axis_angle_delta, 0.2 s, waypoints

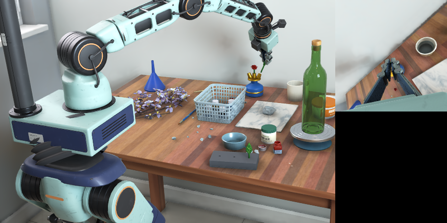R 831 -265 159, 64 12 -76, -30 -87 -39, 4. Base. Camera -1011 -832 745, 81 45 -38, 46 -88 -7

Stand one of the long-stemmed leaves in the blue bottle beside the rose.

position: 0.0 0.3 -0.4; rotation: -0.17 0.98 0.00 0.5; gripper: 0.0
base: 0.0 0.0 0.0
